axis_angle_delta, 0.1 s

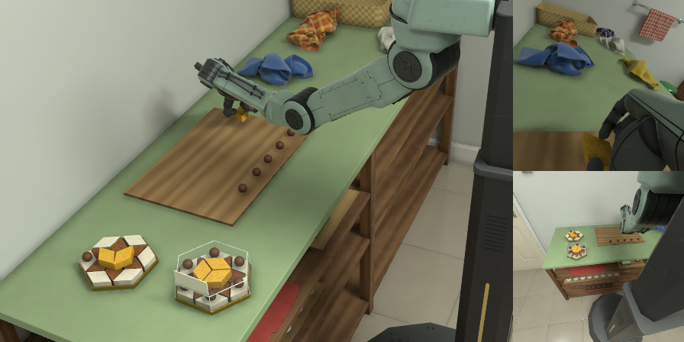R 722 -358 839, 25 -16 -96, -54 -84 0, 17, tips 22 30 129, 23 81 130, 8 52 79, -13 49 70. Base. Camera -228 1336 1996, 39 -72 -58, -90 -42 -8

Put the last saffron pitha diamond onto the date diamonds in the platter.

position: 0.2 3.7 2.1; rotation: 0.00 0.00 1.00 5.5; gripper: 0.2; thumb: 0.0 0.3 -0.1; index: 0.0 -0.3 -0.1; middle: 0.0 0.1 -0.1; ring: 0.0 0.1 -0.1
base: 0.0 0.0 0.0
